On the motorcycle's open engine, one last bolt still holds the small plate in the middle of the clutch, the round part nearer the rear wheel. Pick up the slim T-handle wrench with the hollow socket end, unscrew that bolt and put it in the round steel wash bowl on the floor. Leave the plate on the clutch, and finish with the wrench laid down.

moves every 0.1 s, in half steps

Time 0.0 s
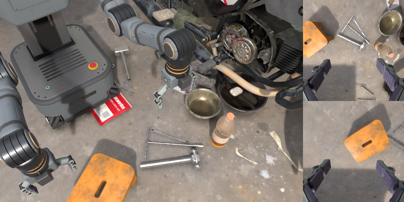C555 R431676302500600500582500557106e386635368 L521659364500600500582500557106e477630427

R499498502500500500460 L499498502500500500460
R505506513505498493460 L495512507500494500460
R514522523514498482460 L492538508500482500460
R524536540524496469460 L486568514500470500460
R532542554532496455460 L479592519500458500460
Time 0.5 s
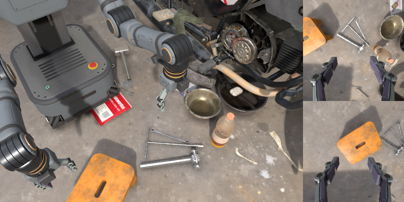C555 R434680307512599509581485557065e384637369 L519666366500600500575500566074e476633429

R534536564537496446464 L473604528500450500460
R534524570539496443500 L471610533500448500473
R529508572540498441500 L466608540498446499500
R523494570542500441500 L464606546498446499500
R516480565542502441500 L460602549500446500500
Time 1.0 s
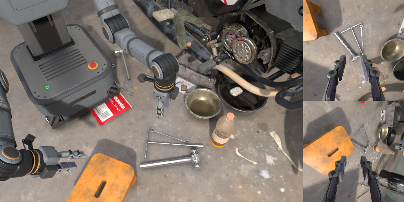C555 R441684322550579536563438547036e373646371 L512690373500600500543500590039e468648438

R510468560543504442500 L459600552500446500500
R503462551538504449500 L460588549500450500500
R497462538532504459500 L465570542500458500500
R496470524522504472500 L478544528499472502500
hold
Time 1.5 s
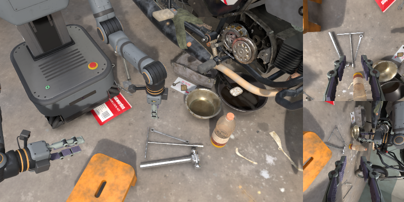C555 R441677330572549549540413528036e362652374 L505706382500600500513500599039e460658449

R500492506505500493500
L499498502
hold
hold
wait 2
R500496504
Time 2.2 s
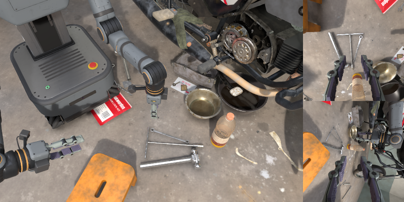C555 R441677331573547550539412527036e362652374 L505707382500600500512500599039e460659450

hold
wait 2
R499500502 L500500500
R499508502e503508499 L500508500e499508497
R499522502e503522499 L499524502e499524497
R500542500e503538499 L499542502e501540498
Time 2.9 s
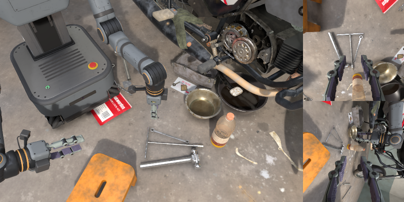C555 R441678331573547550539412527036e362654374 L505708382500600500512500599039e460660449

R502556501e503548499 L499556502e501548498
R502560501e504550500 L500562500e501552498
R501558503e503552499 L500560500e501552498
R499554502e503552499 L502554501e501552498
R499550502e501552498 L500550500e501552498
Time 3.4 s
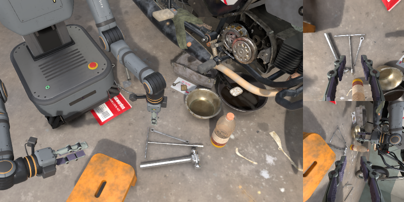C555 R441691331573547550539412527036e362665374 L505721382500600500512500599039e460671450

R500550500e501552498 L500550500e501552498
R500548500e501552498 L499550502e499552497
R500544500e501552498 L499544502e501552498
R499532502e501546498 L499532502e502546496
L500516500
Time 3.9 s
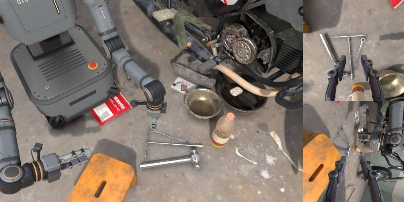C555 R441701331573547550539412527036e362676374 L505732382500600500512500599039e460683450

hold
hold
hold
hold
hold
R502500501 L501502503
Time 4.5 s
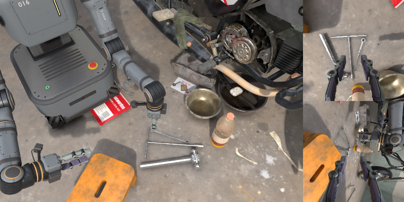C555 R441702331573547550539412527036e362678374 L505732382500600500512500599039e460684449

R502510501e503512499 L501512503e501512498
R500528500e503528499 L501530503e501528498
R499546502e500544500 L500546500e499544497
R499554502e500550500 L500554500e499550497
R499550502e500552500 L500550500e499550497
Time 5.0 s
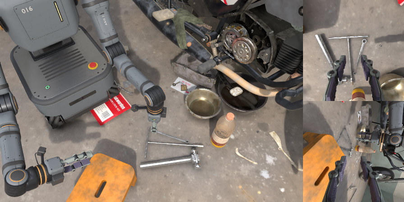C555 R441710331573547550539412527036e362684374 L505741382500600500512500599039e460691449

R500538500e501544498 L500540500e499544497
R500520500
hold
hold
hold
hold
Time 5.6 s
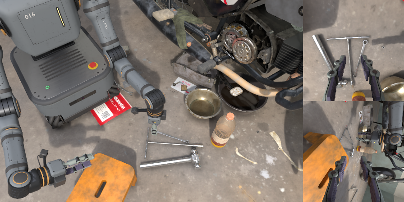C555 R441714331573547550539412527036e362690374 L505744382500600500512500599039e460696449

hold
L514516493
L531536483500498500500
L548560472501496498500
L553574470501494498500
L542586476
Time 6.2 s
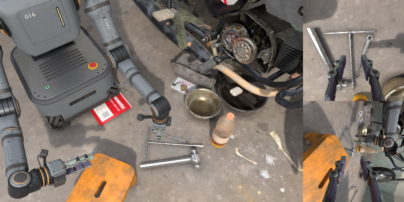C555 R441714331573547550539412527036e362690374 L512753378500600501510499599039e466691444

L526588485
L511578494
L503560499496500498500
L500540500
L499526502
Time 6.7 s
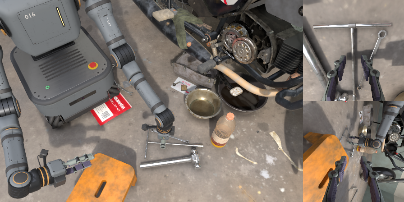C555 R441714331573547550539412527036e362690374 L515769376500600501509499600039e471685439

hold
hold
L500500500
hold
hold
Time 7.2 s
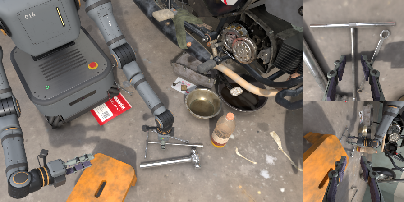C555 R441714331573547550539412527036e362690374 L515771376500600500509500600039e471684438

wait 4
L499496502
hold
hold
L499498502
hold
hold
L499498502500500500461
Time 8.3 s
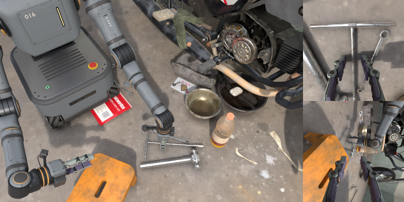C555 R441714331573547550539412527036e362690374 L515771376500600500509500600039e471684438

hold
hold
hold
hold
hold
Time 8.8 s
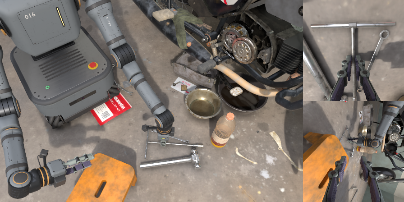C555 R441714331573547550539412527036e362690374 L515771376500600500509500600008e471684438

hold
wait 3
R499496502 L500496500
R499488502e502492501 L500490500e502488496
R499478502e502480501 L500478500e502478496
R500466500e503466499 L500464500e501464498
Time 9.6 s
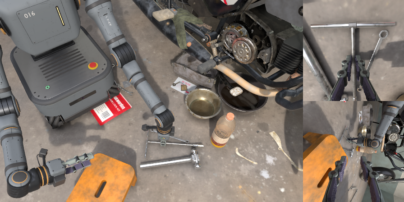C555 R441712331573547550539412527036e362689374 L515769376500600500509500600008e471683438

R500456500e503456499 L500452500e501456498
R500446500e503450499 L499442502e499456502
R501436503e501448498 L499434502e496456505
R501440503e501448498 L499438502e497452503
R499444502e503448499 L500444500e500448500
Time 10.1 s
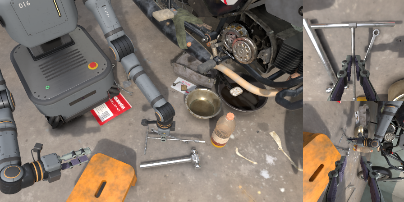C555 R441700331573547550539412527036e362679374 L515757376500600500509500600008e470674439

R499450502e503450499 L499448502e501448498
R499448502e501450498 L499446502e501450498
R499450502e503450499 L499446502e501448498
R500448500e503448499 L499446502e501448498
R500450500e503448499 L500448500e502446496
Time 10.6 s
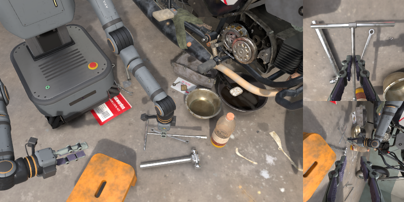C555 R441689331573547550539412527036e361668374 L515746376500600500509500600008e470664439

R500450500e503448499 L500448500e502446496
R499448502e503448499 L499448502e501448498
R499448502e503448499 L499446502e501446498
R499446502e503448499 L499446502e501446498
R501448503e503448499 L500448500e502444496
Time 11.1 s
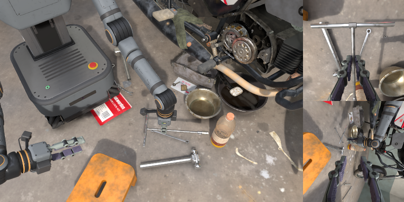C555 R441678331573547550539412527036e361657374 L515735376500600500509500600008e470653439

R501448503e503448499 L500446500e502446496
R501446503e503448499 L499446502e501448498
R499446502e503448499 L499444502e501448498
R499448502e503448499 L499448502e502446496
R499452502e503448499 L499450502e502444494
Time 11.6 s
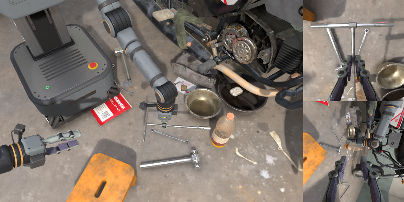C555 R441667331573547550539412527036e361646374 L515724376500600500509500600008e470642439

R499450502e503448499 L499448502e502446496
R499448502e503448499 L499446502e501446498
R499446502e503448497 L499446502e502446496
R499450502e503448497 L499448502e502444494
R500458500e504448500 L499454502e506440492
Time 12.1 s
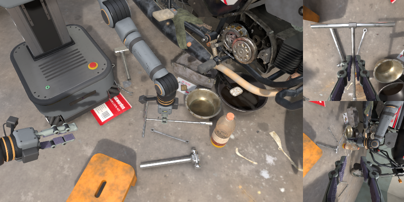C555 R441656331573547550539412527036e361635374 L515713376500600500509500600008e470631439

R502468501e504454500 L500464500e506444490
R501478503e504470500 L499478502e506460492
hold
hold
hold
hold
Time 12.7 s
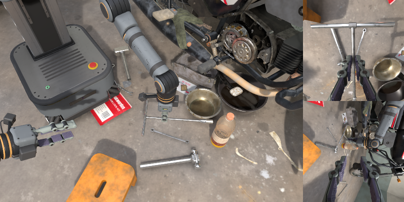C555 R441653331573547550539412527036e362629374 L515710376500600500509500600008e471624438

R514514503500504500500 L480488492496512505500
R532532507500508500500 L456482480491528511500
R551556512501510498500 L429472468483544519500
R562570517500512500500 L413466464480554522500
R565578525500512500500 L405458463475560524500
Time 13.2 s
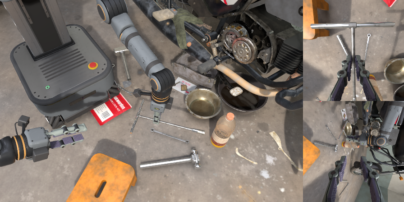C555 R449662332575546547539411524036e366630377 L505707372490599494531509595008e467628441

R565580531497512501500 L404454465473562523500
R563580537497512503500 L405448469471562523500
R560578542496510505500 L407446474469562522500
R554568542496508505500 L409442480466562520500
R549556540496506505500 L414442484465560518500
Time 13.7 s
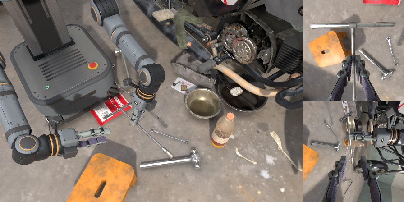C555 R463679340578548541543412522036e375631383 L484696365469593482567535566008e459633444

R548546535 L427448489468550515500
R552538532 L447458493476538512500
R553534528 L469474496486522507500
R550528525 L486486498
R537520520
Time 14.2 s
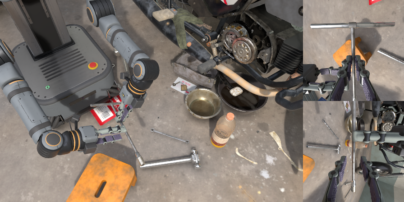C555 R474689347578549539544413522036e383627382 L473689363456587478578549540008e455635445

R526512515 L499496502
hold
R504500506 L501496503497500501500
hold
hold
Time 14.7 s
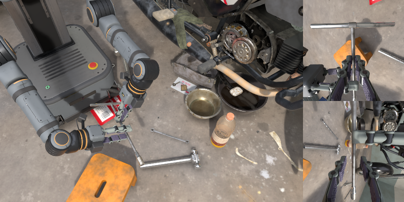C555 R477691348578549539544413522036e387623381 L473689363456587477577550539008e455635446

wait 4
R497494503
hold
hold
hold
R498496504500500500464
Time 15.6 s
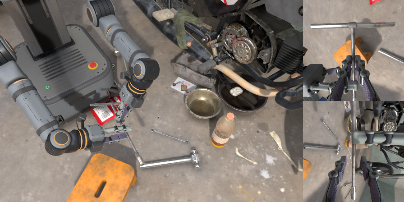C555 R477691348578550539544413522036e386624381 L473689363456587477577550539008e456635446

hold
hold
hold
hold
hold
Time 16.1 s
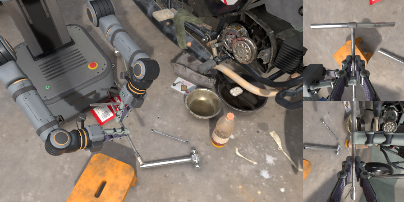C555 R477691348578550539544413522008e386624382 L473688363456587477577550539008e456635446

hold
hold
L499500502498500499540
L499500502500500500540
L499498502500500500540
L499498502500500500540
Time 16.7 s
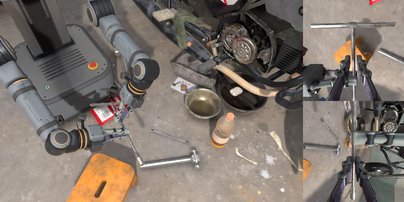C555 R477691348578550539544413522008e386624382 L473689363456587477577550539021e456635446

L499498502498500499539
hold
R499496502
L500498500500500500500
hold
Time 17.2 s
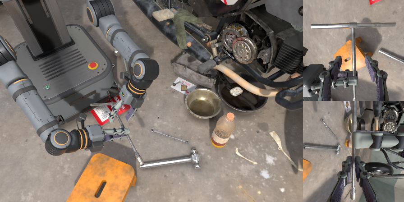C555 R477691348578550539544413522008e386624381 L473689363456587477577550539060e455635446

hold
L506486507
L518464514502500501500
L533436520498506495500
L545412521488518486500
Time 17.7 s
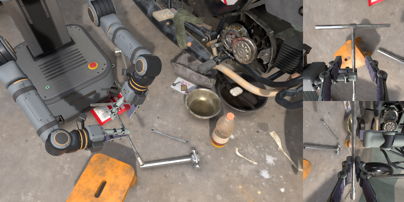C555 R477691348578550539544413522008e386624381 L476684365456587478578549539060e457635446

L546402519479532476500
L540408519471546471500
L528420516467556469500
L522434515468562467500
L516444513470564468500
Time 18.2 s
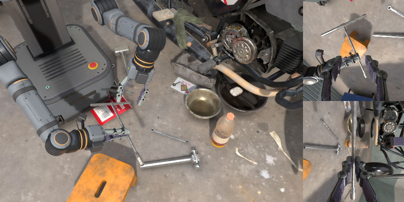C555 R477691348578550539544413522008e386624381 L484665369466590472594535501060e459636449

L514454514470564468500
L511462515472564469500
L510468517474564468500
L512474518476564469500
L514480519477564467500
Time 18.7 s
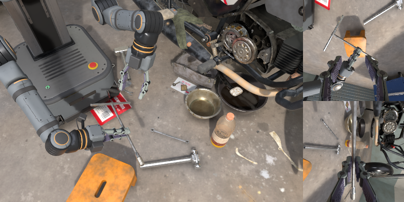C555 R477691348578550539544413522008e386624381 L487657372474591467587507451060e459637452

L515486517476564469500
L511492515474564468500
R498494504512508507500 L508494512474564470500
R498494504534522518500 L505496509471564471500
R498496504558536528500 L505498504471564471500
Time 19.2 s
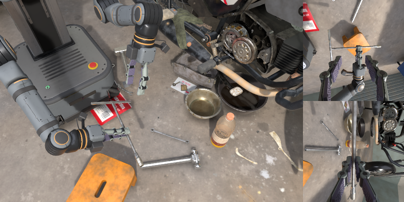C555 R477691348578550539547413518008e386624382 L489655374478590462556480420060e460639457

R497496501572546536500 L502500501468564472500
R497496501579550539500 L501502498467562471500
R499494502582552543500 L500504496465560470500
R498496504580552542500 L498506495467554471500
R498496504575548539500 L498510495471544477500
